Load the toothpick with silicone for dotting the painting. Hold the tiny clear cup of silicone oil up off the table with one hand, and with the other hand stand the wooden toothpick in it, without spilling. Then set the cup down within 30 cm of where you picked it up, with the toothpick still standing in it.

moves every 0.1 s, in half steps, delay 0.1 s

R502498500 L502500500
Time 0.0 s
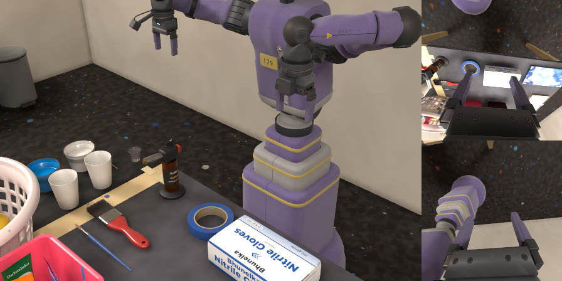C531 R457633607500600500431500572068e479610652 L537627487500600500570500428068e593582497

hold
L505498497500500502500
L509496493497500506500
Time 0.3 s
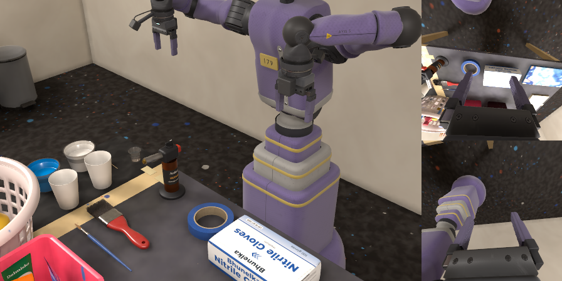C531 R457633607500600500431500572068e478610652 L537627487500600500570500428068e593582497

L512494488497500508500e515502505
L515492482496500510500e519502507
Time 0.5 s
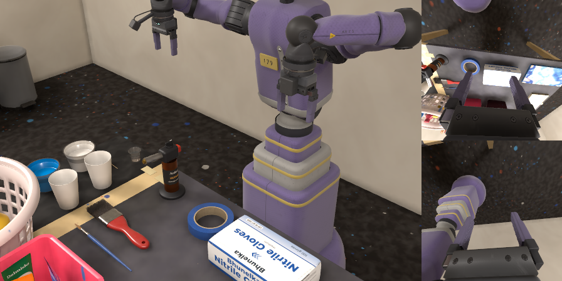C531 R457633607500600500431500572068e478610652 L538626486498600499570501428068e594583497

L518492477496500513500e527508509
L521494475493502517500e531514509
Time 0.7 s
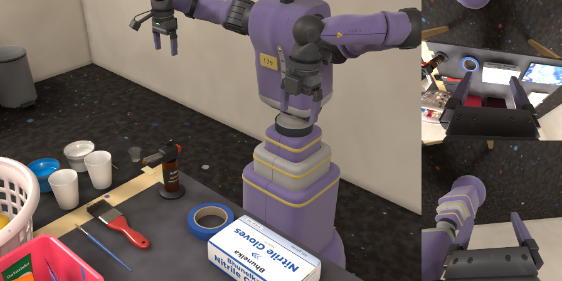C531 R457633607500600500431500572068e478610652 L540625484493600497569503428068e597583498

L521494473493502519500e535520510
L521494473492504521500e535526510
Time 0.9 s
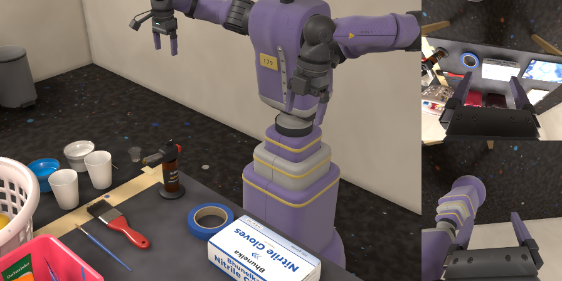C531 R457633607500600500431500572068e478610652 L542625481486599495568506427068e601585499

L517498474492508523500e531534507
L510502475489510527500e531542507
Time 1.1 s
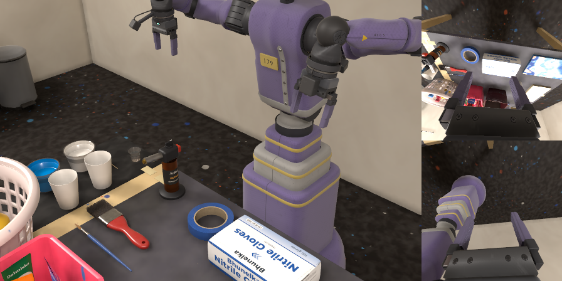C531 R457633607500600500431500572068e478610652 L544624478477597493566510426068e605588500

L502504478489514529500e526552504
L489504482489518531500e514552500
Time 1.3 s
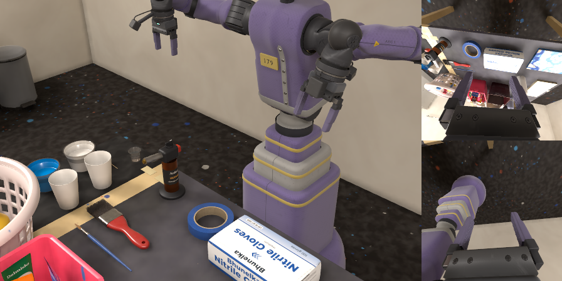C531 R457633607500600500430500572068e478610652 L544625475467594490562514422068e609594501

L474504487486524532500
Re498498498 L458502495484530534500e493562491
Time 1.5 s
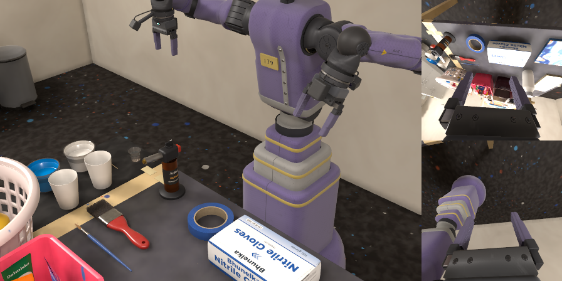C531 R457633607500600500431500572068e478610652 L542625473455589489553517417068e611600501

L442498504480534533500e482564487
L425488513474540534500e465560480
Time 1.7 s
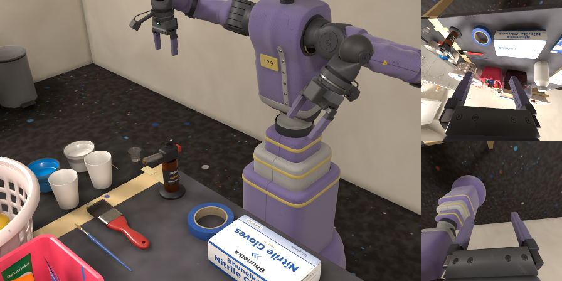C531 R457633607500600500431500572068e478610652 L536626472443581490540518410068e610607500

L407484522468548533500e448560475
L384482535458556533500e426552469
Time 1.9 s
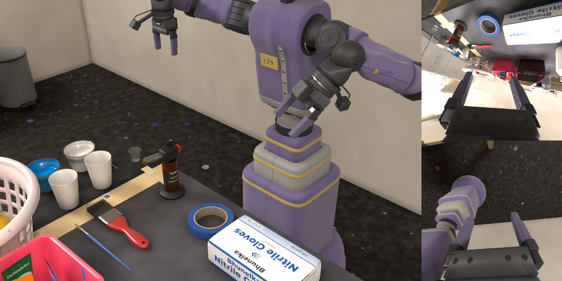C531 R457633607500600500431500572068e479609653 L527624474432573493523512403068e607614498

L366482550446566531500e410538468
R502500502 L357488567432572527500e398524470
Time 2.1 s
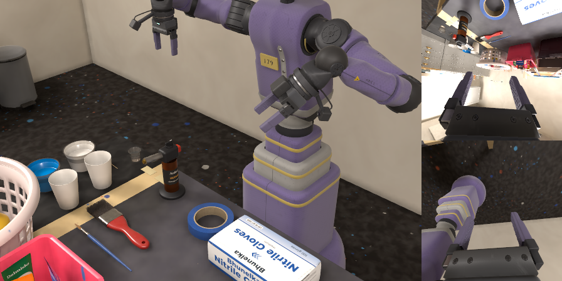C531 R457633607500600500431500572068e479609653 L513623478422563498500496400068e599619495

L358492583421574525500e394510478
L367494599415576524500e393498486
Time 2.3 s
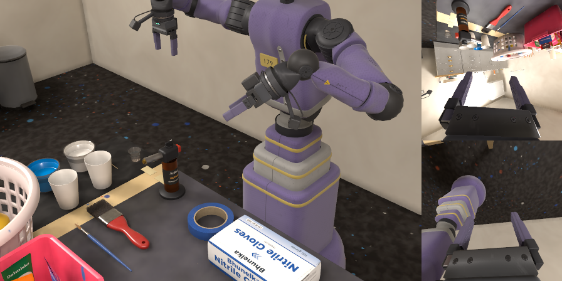C531 R457633607500600500431500572068e479609653 L496622486417556504474468409068e588622492

L381496611409574523500e398482492
L394500620405574522500e398472501
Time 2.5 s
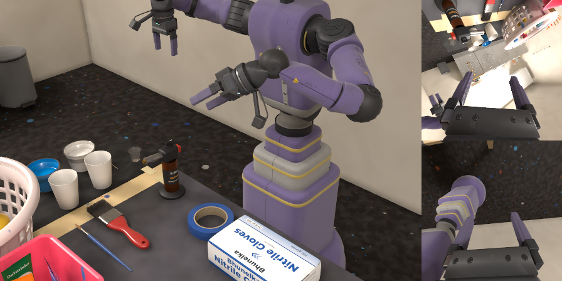C531 R457633607500600500431500572068e479609653 L482621497415551511455438436068e576622490

L412502623401574523500e405464508
L428506622401572523500e412456515
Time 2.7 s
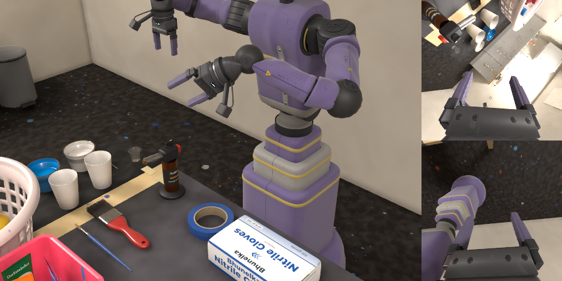C531 R457633607500600500431500572068e479609653 L470622511415550516448418477068e565618490

L446514614403568524500e421452521
L462520603407564522500e433450525
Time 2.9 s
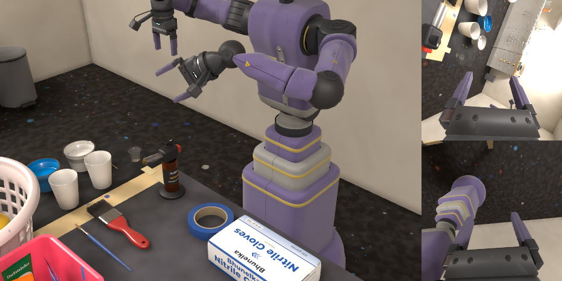C531 R457633607500600500431500572068e479609653 L462623524415549520455414523068e555613491

L474526591411562521500e442450529
Re494502497 L483530576416558518500e450452532
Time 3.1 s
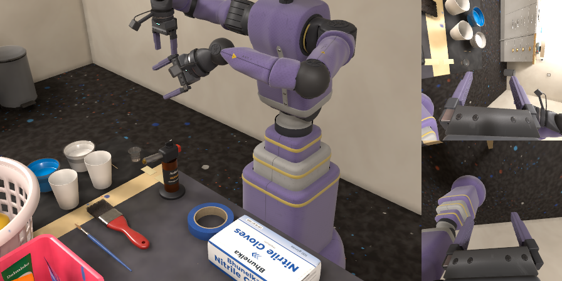C531 R457633607500600500431500572068e479610653 L458625535417550523472426561068e547608494

L492532559422552517500e456460531
L496530544431546514500e467462529
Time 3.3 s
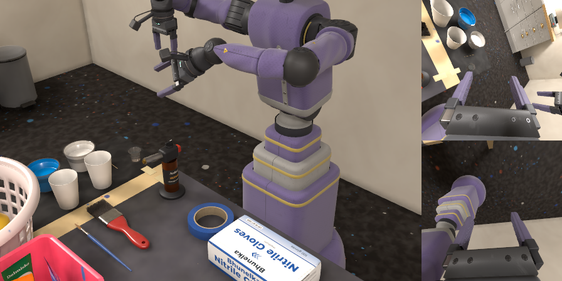C531 R457633607500600500431500572068e479610653 L456629543418552524493449585068e542602497

L500528533441540510500e471468525
L502524525452534508500e477472525
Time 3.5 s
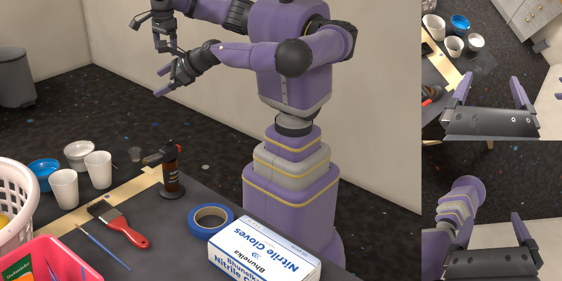C531 R457633607500600500431500572068e479610652 L455632547420554524510472595068e538598500

L504520515462526508500e484476520
L505514509473518505500e487484516
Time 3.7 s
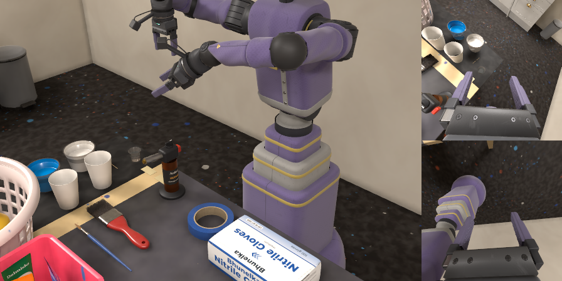C531 R457633607500600500431500572068e479610653 L455635549421556525522489597068e536595503

L505508505484510501500
L504502503494504501500
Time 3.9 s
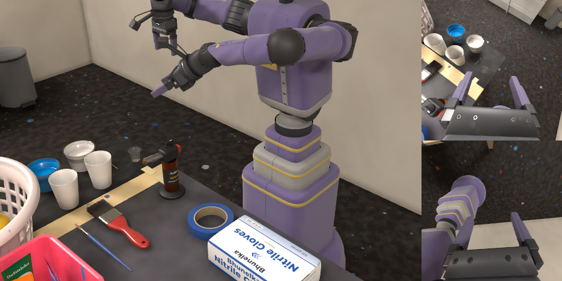C531 R457633607500600500431500572068e478610652 L455637550421557524528498596068e535593505

hold
L504498501500500500500
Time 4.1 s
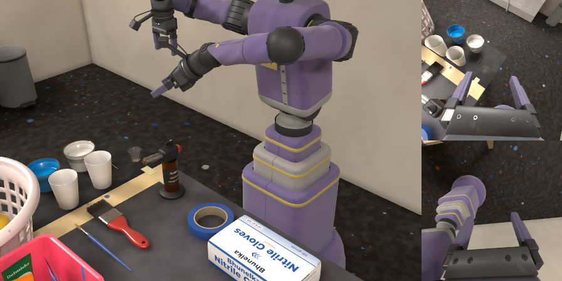C531 R457633607500600500431500572068e479610652 L455637550422557524529500596068e534592505

hold
hold
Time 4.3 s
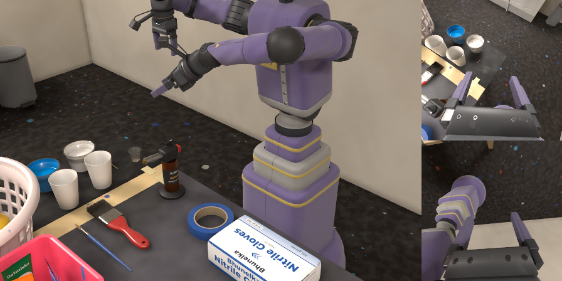C531 R457633607500600500431500572068e479610652 L456637550422557524529500596068e534592505

R504504501 L502504500
R502514498e496514497 L502516500e495512503
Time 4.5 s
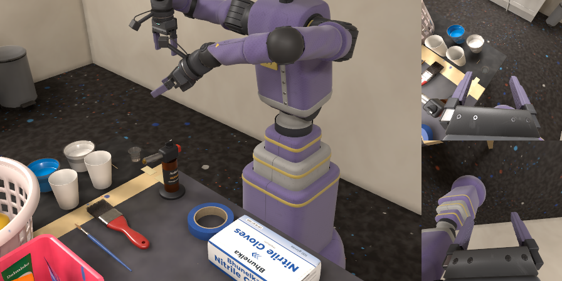C531 R457633607500600500431500572068e479610652 L455637550422557524529500596068e534592505

R502526498e495528495 L504528501e494522501
R502536500e495538495 L504538501e492534499
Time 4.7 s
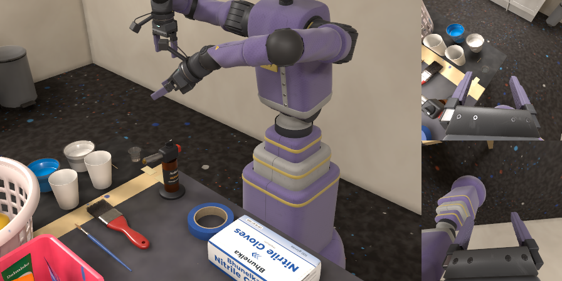C531 R457636607500600500431500572068e479611653 L455640550422557524529500596068e534594505

R502544500500500500500e498540498 L502546498500500500500e490542498
R504552501e500542500 L502552500e490548496
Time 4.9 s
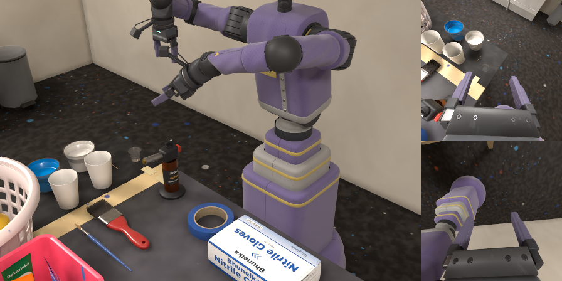C531 R456640607500600500431500572068e479616652 L455645550422557524529500596068e533597505

R504548501e500542498 L504548501e490548496
R502542500e497542495 L504542501e492542497
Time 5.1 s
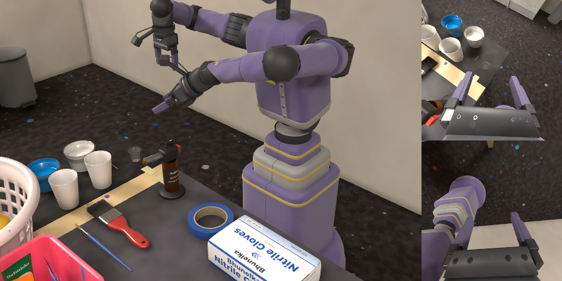C531 R457646607501600500431500572068e479620653 L455651550422558524529500596068e533603504

R502542498e497542495 L504542501e490542496
R504536501e497536495 L502536500500500500500e492538497
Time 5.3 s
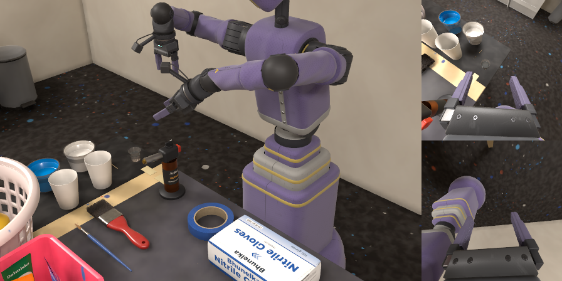C531 R456651607501600500431500572068e479625653 L455656550422558524529500596068e532607503

R504530501e497532495 L502532500e492534497
R504530501e495530495 L504532501e492534497
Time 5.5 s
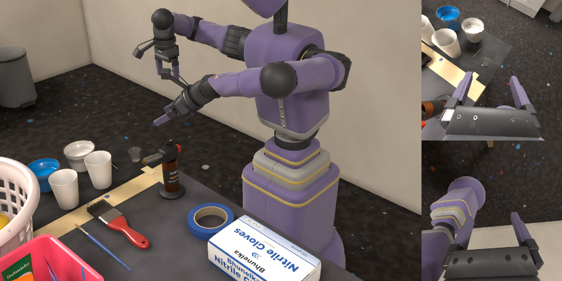C531 R457655607501600500431500572068e479630653 L455660550422558524529500596068e531612503

R502532500e495532495 L504532501e492534497
R502534500e495534495 L502534498e492536497
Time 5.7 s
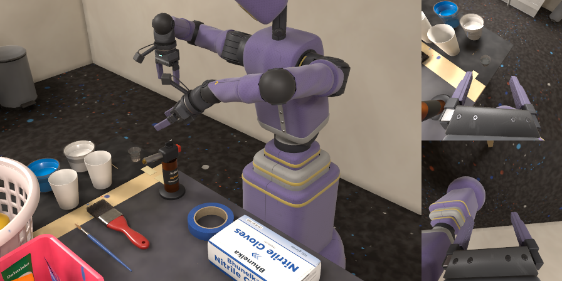C531 R457659607501600500431500572068e479634652 L455663550422558524529500596068e531615502

R502538500e497536495 L502538500e490540496
R504540501e497538495 L504540501e490540496
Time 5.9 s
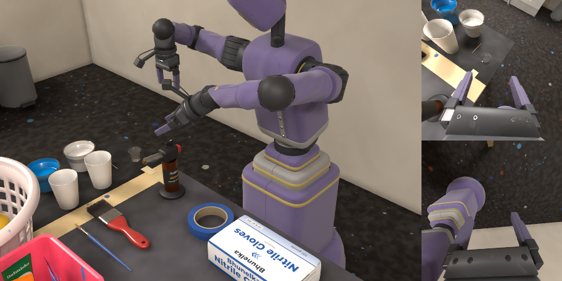C531 R456663607501600500431500572068e479638652 L455668550422558524529500596068e530619502

R504538501e497538495 L504538501e490538496
R504534501e497536495 L504534501e492536497
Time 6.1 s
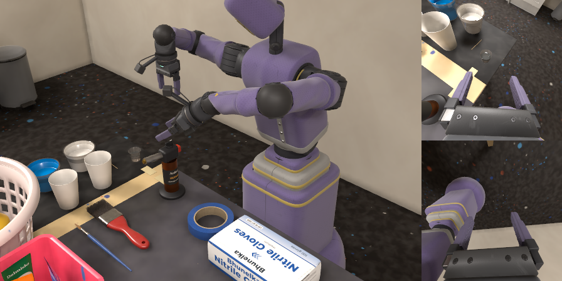C531 R457668607501600500430500572068e480642652 L455672550422558524529500596068e529624501

R502530500e495536495 L504530501e492534497
R502524500e491536492 L502522500e494528497
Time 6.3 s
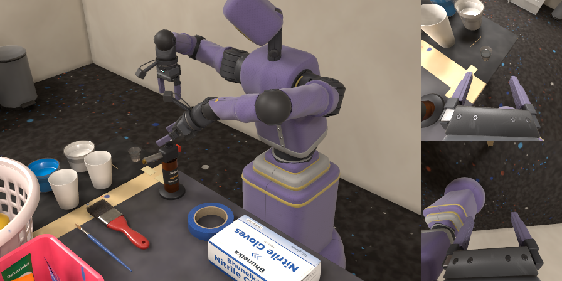C531 R457672607501600500431500572068e480647652 L456676550422558524529500596068e529627500

R504512501e493522495 L502512500e496516499
L504502503e498502502
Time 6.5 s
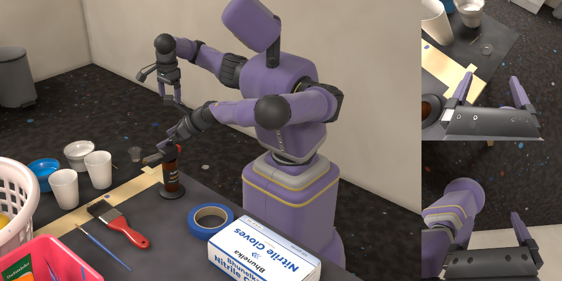C531 R457674607501600500430500572068e480651652 L455678550422558524529500596068e528631500

hold
hold
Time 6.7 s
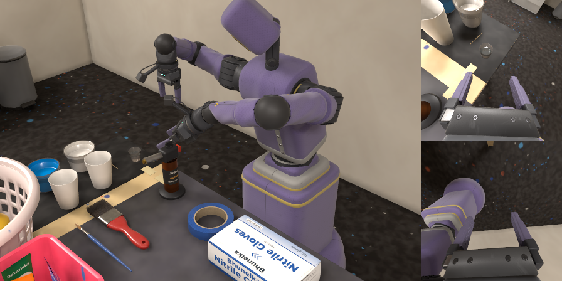C531 R457674607500600500431500572068e480652652 L456678550422557524529500596068e528631500

hold
L502500498
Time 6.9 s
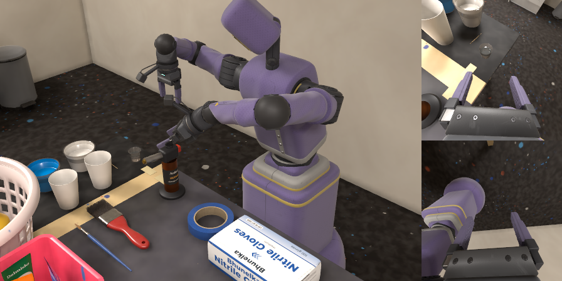C531 R457674607501600500431500572068e480652652 L456678550422558524529500596068e528631500

R497498491500498502460 L502500498500500500481
R484494473500492502460
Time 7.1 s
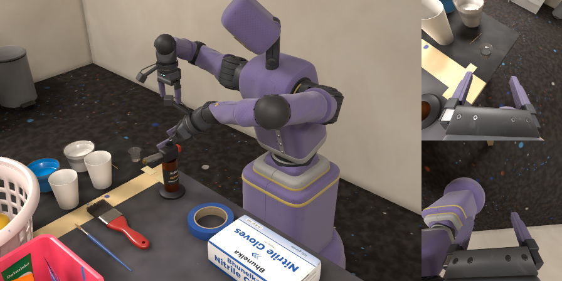C531 R457674607500600500430500572068e480652652 L456678550422558524529500596068e528631500

R472490452500484500460
R460490436500474500468 L504500501
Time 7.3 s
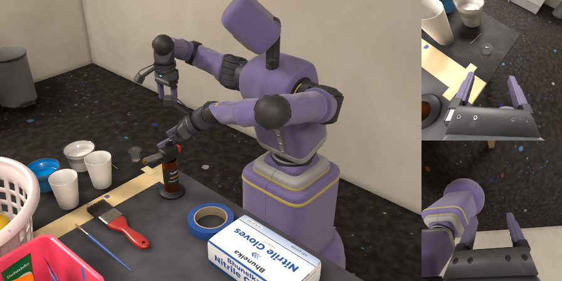C531 R454673603500600500427500569045e477651650 L455678550422558524529500596054e528631500

R456490427500466500500
R456490427500462502500
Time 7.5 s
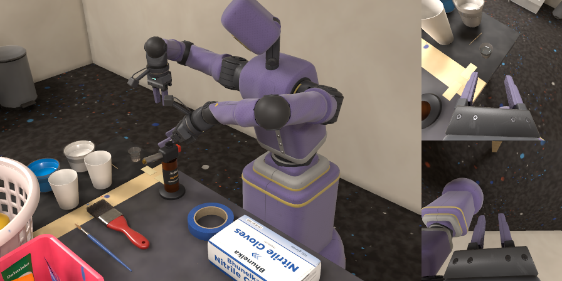C531 R449672595501600501420500560020e470648645 L456678550422558524529500596049e528631500

R459492432498458502500
R460494436498456502500
